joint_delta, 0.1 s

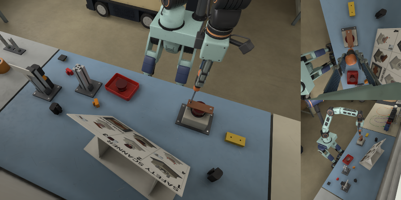R joints -51 26 -33 79 14 79 101, 490 246 1097, 0 0 -100, 99 13 0, 32. Torso joints 324. Base. Camera 922 234 1573, -49 -20 -84, -37 93 0

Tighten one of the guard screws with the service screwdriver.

R482511467499519501670469
